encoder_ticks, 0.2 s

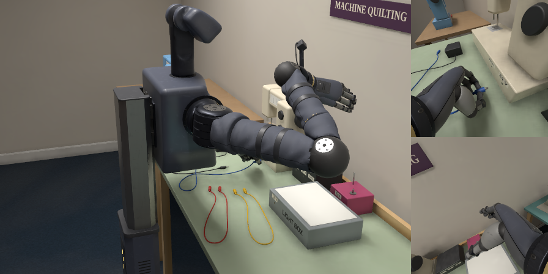R joints 86 60 -53 142 -125 90 -47, 474 -156 479, 52 63 -57, 77 -64 0, 96, tips 15 -12 123, 21 106 124, 4 106 125, -13 107 122, -28 104 102. L joints 1 34 -22 112 -13 -93 124, 474 362 39, 47 -1 -88, -1 -100 0, 1, tips 18 -35 106, 19 -56 108, 6 -45 62, -10 -43 56, -22 -42 51. Torso joints 797. Base. Camera -319 -1366 894, 29 89 -36, 95 -31 -1
3025,2728,1445,3662,630,3075,1510,96,15,-12,123,21,106,124,4,106,125,-13,107,122,-28,104,102,2060,2436,1801,3320,1900,986,3461,1,18,-35,106,19,-56,108,6,-45,62,-10,-43,56,-22,-42,51,797,0,0,2048

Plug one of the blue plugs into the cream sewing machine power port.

3024,2728,1444,3661,629,3074,1509,96,15,-12,123,21,106,124,4,106,125,-13,107,122,-28,104,102,2098,2420,1797,3281,1913,975,3437,0,19,-43,102,20,-49,104,6,-46,62,-10,-43,56,-21,-42,51,797,0,0,2048
